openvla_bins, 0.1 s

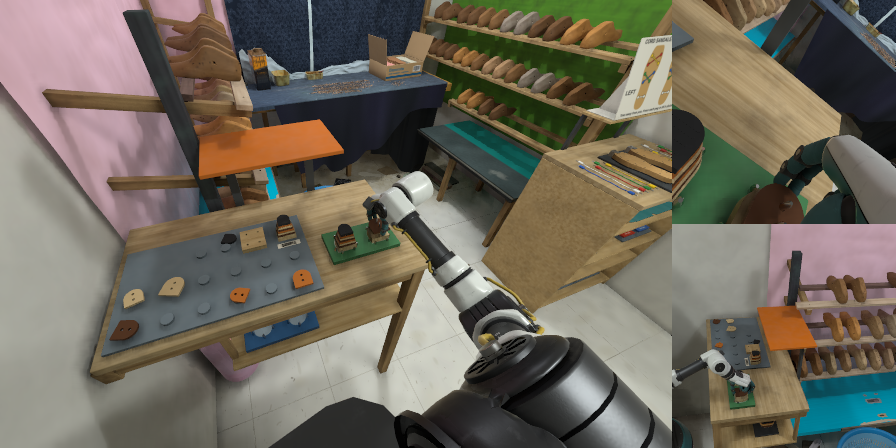R 128 -1 817, 0 72 69, -34 -65 68, 53, tips 15 11 124, 24 79 126, 6 79 125, -10 42 56, -22 41 51. Base. Head -31 44. Camera 624, 0 -72 -69

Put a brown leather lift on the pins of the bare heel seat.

128 130 130 128 128 128 103 128 124 128 128 131 128 128 130 129 128 128 128 128 128 128 128 128 128 128 128
